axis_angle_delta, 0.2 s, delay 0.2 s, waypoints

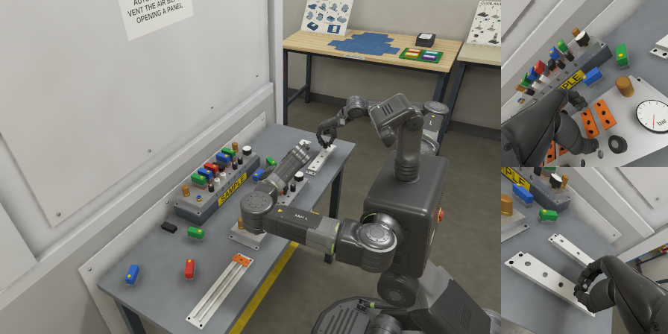R 431 -413 72, 0 0 -100, 100 1 0, 13, tips 15 34 123, 24 62 125, 6 62 124, -10 43 56, -22 42 51. L 492 -59 45, -1 1 -100, -100 -1 1, 66, tips 15 -6 124, 24 -87 126, 6 -87 125, -10 -41 64, -21 -39 58. Base. Camera -56 893 970, 46 -66 -60, -84 -53 -6

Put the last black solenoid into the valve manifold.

right position: 0.1 9.2 1.8; rotation: -0.21 -0.02 -0.98 0.5; gripper: 0.0; thumb: 0.3 2.9 -1.3; index: -0.3 -1.6 -0.6; middle: 0.0 -1.5 -0.7; ring: 0.0 -0.1 0.0; little: 0.0 0.0 0.1
left position: -0.2 1.5 3.0; rotation: -0.69 -0.45 -0.58 0.9; gripper: 7.2; thumb: 0.0 0.3 0.0; index: 0.0 -0.3 0.0; middle: 0.0 -0.3 0.1; ring: 0.0 0.1 0.2; little: 0.0 0.0 0.2
base: 0.0 0.0 0.0
